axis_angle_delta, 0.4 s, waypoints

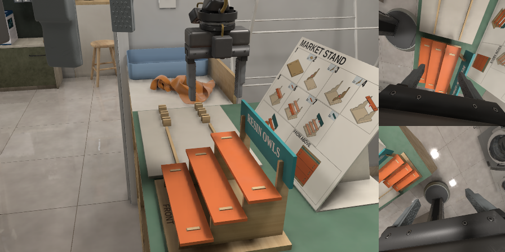R 480 -219 420, 0 0 -100, 0 -100 0, 110. L 543 170 233, 0 0 -100, 94 34 0, 80. Camera 593 -494 473, -14 90 -42, 99 15 0

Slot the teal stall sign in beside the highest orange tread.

right position: 0.0 0.0 -0.1; rotation: 0.02 0.14 -0.99 0.1
left position: -1.3 -0.5 -0.1; rotation: -0.03 1.00 0.07 0.4
